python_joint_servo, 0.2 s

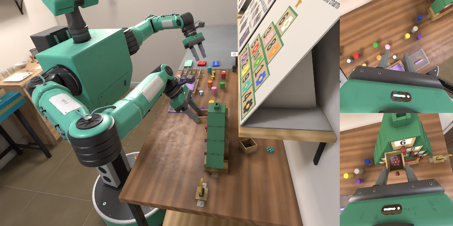R joints 93 26 -96 123 -126 84 -90, 537 -16 185, 57 9 -81, 17 -98 1, 47. L joints 106 103 -95 136 92 -70 5, 414 412 238, 45 -24 -86, -48 -88 0, 40. Torso joints 614. Base. Camera 781 -629 697, -41 69 -59, 90 41 -14
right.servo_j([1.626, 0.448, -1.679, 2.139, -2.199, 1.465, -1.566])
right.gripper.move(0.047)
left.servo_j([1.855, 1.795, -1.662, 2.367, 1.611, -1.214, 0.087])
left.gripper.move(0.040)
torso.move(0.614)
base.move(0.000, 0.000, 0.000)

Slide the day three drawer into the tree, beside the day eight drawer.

right.servo_j([1.635, 0.443, -1.666, 2.108, -2.141, 1.463, -1.602])
right.gripper.move(0.037)
